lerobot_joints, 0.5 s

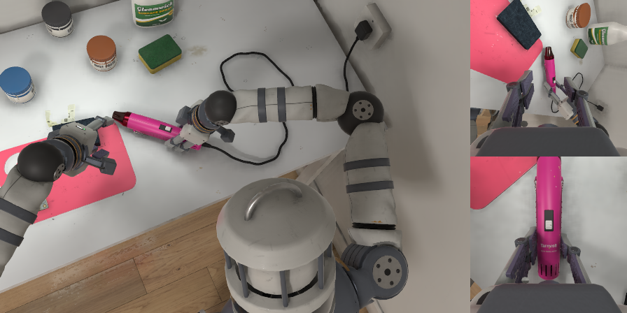R joints 131 25 69 94 97 55 -160, 505 -30 25, 23 27 -93, 75 -66 0, 38. L joints 143 53 76 103 110 58 -89, 508 144 173, 38 -46 -80, 54 -59 60, 57. Torso joints 361. Camera 101 176 1131, 26 -26 -93, -42 -90 14
{"right_j1.pos": 130.8, "right_j2.pos": 24.8, "right_j3.pos": 69.1, "right_j4.pos": 94.4, "right_j5.pos": 96.8, "right_j6.pos": 55.3, "right_j7.pos": -160.4, "right_grip.pos": 32, "left_j1.pos": 143.3, "left_j2.pos": 52.7, "left_j3.pos": 76.3, "left_j4.pos": 103.1, "left_j5.pos": 109.8, "left_j6.pos": 58.4, "left_j7.pos": -89.3, "left_grip.pos": 47, "t1.pos": 361.4}

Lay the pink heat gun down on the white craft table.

{"right_j1.pos": 130.2, "right_j2.pos": 24.4, "right_j3.pos": 68.7, "right_j4.pos": 94.1, "right_j5.pos": 96.4, "right_j6.pos": 54.9, "right_j7.pos": -160.4, "right_grip.pos": 65, "left_j1.pos": 143.4, "left_j2.pos": 52.8, "left_j3.pos": 76.4, "left_j4.pos": 102.9, "left_j5.pos": 110.1, "left_j6.pos": 58.7, "left_j7.pos": -89.6, "left_grip.pos": 65, "t1.pos": 361.3}
